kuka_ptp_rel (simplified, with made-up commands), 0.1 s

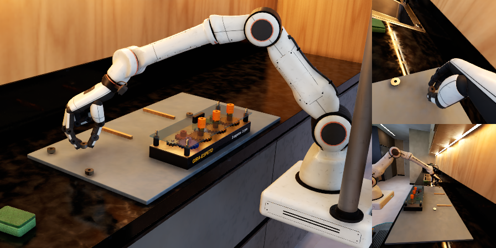R joints -22 34 81 10 35 -37, 727 336 68, 0 0 -100, 79 61 1, 16, tips 22 49 176, 34 87 178, 9 86 178, -14 60 80, -31 60 72. Torso joints 526. Base. Camera -362 1471 736, 50 -79 -36, -83 -55 5

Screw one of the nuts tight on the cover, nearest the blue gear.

PTP_REL {A1 -0.39, A2 -4.60, A3 6.05, A4 -2.12, A5 -2.59, A6 5.32}
GRIP(1.7)
